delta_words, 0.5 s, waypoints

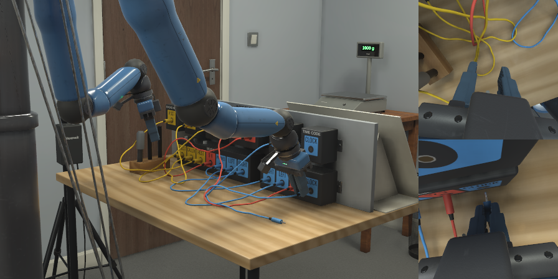R 260 448 1588, 33 90 27, 63 0 -78, 11. L -179 348 1880, 26 96 3, 11 0 -99, 34. Base. Camera 500, 0 19 98, 100 0 0

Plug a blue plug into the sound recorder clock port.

R right 16 up 1 away 14 tipright 1 close 11 B500500500
